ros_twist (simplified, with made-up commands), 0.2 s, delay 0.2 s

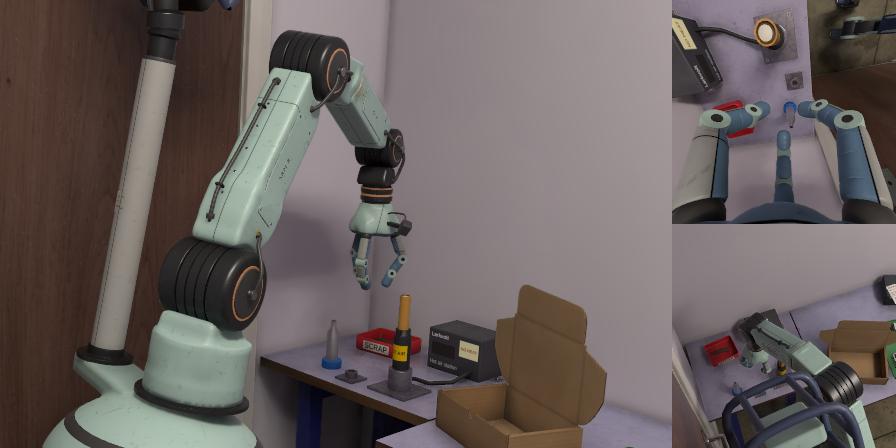R 429 252 196, 1 -1 -100, -88 47 -1, 37, tips 0 -27 146, 23 13 147, -23 13 147. Base. Camera -690 -1282 633, 55 82 -17, 83 -55 6

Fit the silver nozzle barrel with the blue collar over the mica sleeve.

twist: {linear: {x: -0.033, y: 0.152, z: -0.144}, angular: {x: 0.00, y: 0.00, z: 0.00}}
gripper: {position: 0.038}
thumb: {thumb_x: 0.000, thumb_y: 0.000, thumb_z: 0.000}
index: {index_x: 0.000, index_y: 0.000, index_z: 0.000}
middle: {middle_x: 0.000, middle_y: 0.000, middle_z: 0.000}
cmd_vel: {linear: {x: 0.000, y: 0.000}, angular: {z: 0.00}}
